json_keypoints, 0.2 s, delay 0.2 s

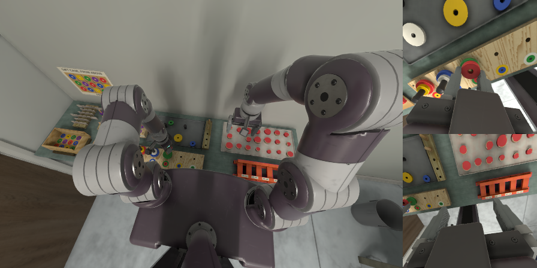R 345 -106 319, 0 0 -100, 0 -100 0, 94. L 295 252 103, 0 -1 -100, -60 -80 1, 35. Base. Camera 5 11 874, 47 7 -88, 16 -99 0
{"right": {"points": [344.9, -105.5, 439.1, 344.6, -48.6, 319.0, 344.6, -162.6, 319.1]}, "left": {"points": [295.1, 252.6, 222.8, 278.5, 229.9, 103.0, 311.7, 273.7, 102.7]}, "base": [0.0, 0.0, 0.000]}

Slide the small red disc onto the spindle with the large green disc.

{"right": {"points": [345.1, -105.7, 439.0, 344.9, -48.9, 318.9, 344.9, -162.9, 319.1]}, "left": {"points": [287.9, 257.1, 223.5, 274.1, 238.5, 103.6, 300.8, 274.7, 103.3]}, "base": [-0.1, 0.1, 0.000]}
